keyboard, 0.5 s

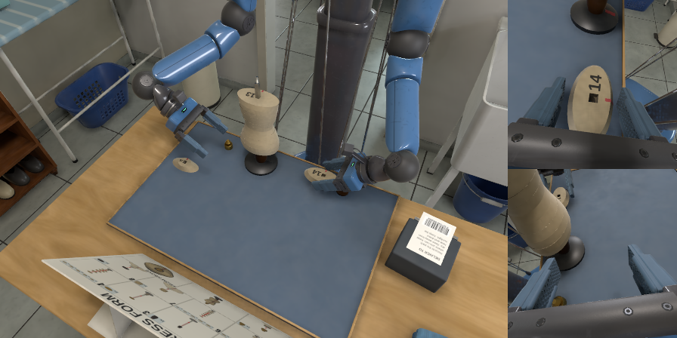R -144 692 658, 73 55 -40, -48 1 -88, 89. L 154 778 594, -69 62 38, 49 1 87, 69. Base. Camera 821, -4 78 63, 100 5 0

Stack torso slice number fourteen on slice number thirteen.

L> w1 x20
